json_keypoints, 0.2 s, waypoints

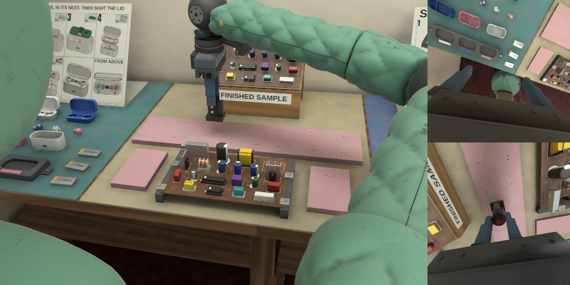R 850 -84 926, 1 0 -100, -99 12 -1, 29. L 680 294 1086, 0 0 -100, 0 -100 0, 110. Camera -57 -213 1350, 85 13 -52, 12 -99 -4
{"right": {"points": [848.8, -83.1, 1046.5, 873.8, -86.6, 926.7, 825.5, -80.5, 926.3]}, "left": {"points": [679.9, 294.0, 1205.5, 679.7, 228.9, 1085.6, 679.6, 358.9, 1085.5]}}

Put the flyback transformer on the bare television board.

{"right": {"points": [756.5, -161.7, 1076.0, 766.8, -163.5, 956.1, 747.0, -160.8, 956.0]}, "left": {"points": [679.4, 294.0, 1205.9, 679.3, 229.1, 1085.8, 679.1, 359.1, 1085.9]}}
